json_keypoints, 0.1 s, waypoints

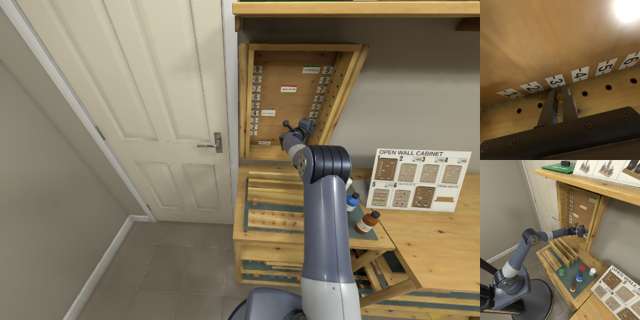R 836 8 1170, 85 -53 1, -1 1 100, 10. Base. Camera 23 178 1563, 73 20 -65, 26 -97 0
{"arm": {"points": [734.4, 71.2, 1168.2, 836.3, 7.5, 1154.4, 836.1, 7.9, 1184.9]}, "base": [0.0, 0.0, 0.000]}

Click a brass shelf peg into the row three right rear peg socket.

{"arm": {"points": [735.9, 73.6, 1168.0, 836.3, 7.7, 1159.7, 836.1, 7.8, 1179.7]}, "base": [0.1, -0.1, -0.001]}
